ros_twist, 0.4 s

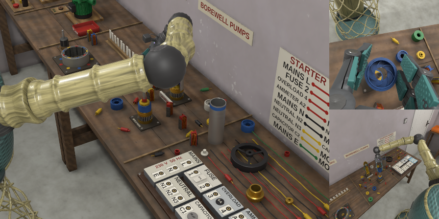R 669 -191 251, -44 43 -78, 70 71 0, 52. Base. Camera -386 -1409 1248, 56 58 -59, 72 -70 -1

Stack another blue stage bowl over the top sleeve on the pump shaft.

twist: {linear: {x: 0.000, y: 0.000, z: -0.051}, angular: {x: 0.00, y: 0.00, z: 0.00}}
gripper: {position: 0.042}
cmd_vel: {linear: {x: 0.000, y: 0.000}, angular: {z: 0.000}}
